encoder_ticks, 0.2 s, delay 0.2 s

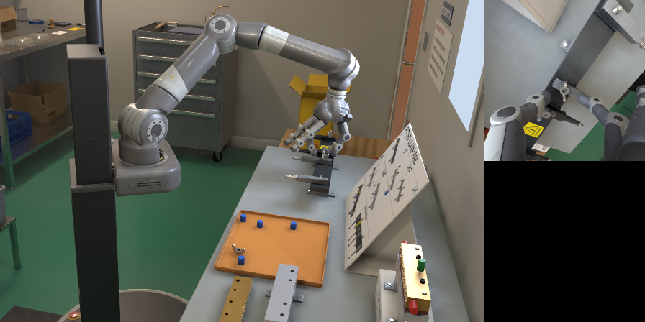R joints -30 46 -64 83 8 98 115, 633 -96 118, -11 0 -99, -99 0 11, 49, tips 0 -37 176, 30 124 157, 0 35 178, -30 122 159. Torso joints 673. Base. Camera -148 -1534 730, 30 87 -38, 95 -31 5
1710,2573,1325,2987,2139,3162,3356,49,0,-37,176,30,124,157,0,35,178,-30,122,159,673,0,0,2048

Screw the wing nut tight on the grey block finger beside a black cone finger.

1724,2563,1323,2986,2131,3165,3341,50,0,-37,176,30,124,157,0,36,178,-30,126,156,673,0,0,2048
